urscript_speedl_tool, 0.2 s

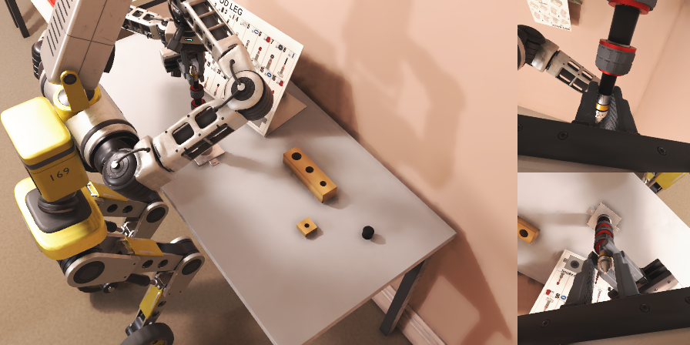R -161 867 1017, 0 100 0, -100 0 9, 26. L -161 896 1014, 41 0 -91, 91 0 41, 17. Base. Camera 1186, 0 78 62, 100 0 0

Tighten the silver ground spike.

speedl(in_tool([0.002, 0.001, -0.001, -0.01, 0.00, -1.03]), a=5) # right
rq_move(255) # right
speedl(in_tool([0.000, 0.000, 0.000, 0.00, 0.00, 0.00]), a=5) # left
rq_move(255) # left
set_base([0.000, 0.000, 0.00])
